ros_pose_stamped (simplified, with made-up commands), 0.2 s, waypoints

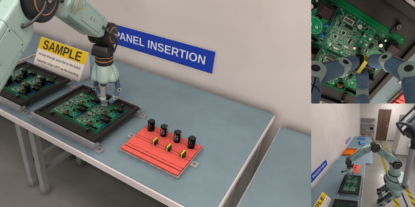R 562 102 78, 0 -1 -100, 0 -100 1, 14, tips 0 -14 146, 14 7 146, -14 7 146. Base. Camera -161 -539 682, 72 44 -54, 54 -84 4
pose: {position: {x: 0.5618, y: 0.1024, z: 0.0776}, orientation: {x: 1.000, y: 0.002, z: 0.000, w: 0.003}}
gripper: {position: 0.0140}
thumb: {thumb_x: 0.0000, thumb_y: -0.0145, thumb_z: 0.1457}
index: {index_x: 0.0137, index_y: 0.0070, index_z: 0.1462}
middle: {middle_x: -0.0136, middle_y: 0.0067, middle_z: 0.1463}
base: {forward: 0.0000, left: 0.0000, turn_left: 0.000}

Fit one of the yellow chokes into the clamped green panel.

pose: {position: {x: 0.5692, y: 0.1472, z: 0.0766}, orientation: {x: 1.000, y: 0.004, z: -0.001, w: 0.000}}
gripper: {position: 0.0000}
thumb: {thumb_x: 0.0000, thumb_y: -0.0069, thumb_z: 0.1421}
index: {index_x: 0.0008, index_y: 0.0012, index_z: 0.1394}
middle: {middle_x: -0.0006, middle_y: 0.0002, middle_z: 0.1394}
